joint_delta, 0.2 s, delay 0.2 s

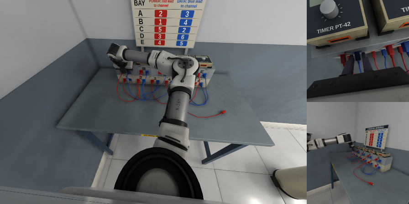R joints 19 105 -94 88 -106 75 72, 868 243 123, 54 0 -84, 1 -100 0, 24. Torso joints 607. Base. Head 5 50. Camera 247 7 544, 64 6 -76, 9 -100 0

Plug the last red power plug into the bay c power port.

R507513509514506514515504 B500500500
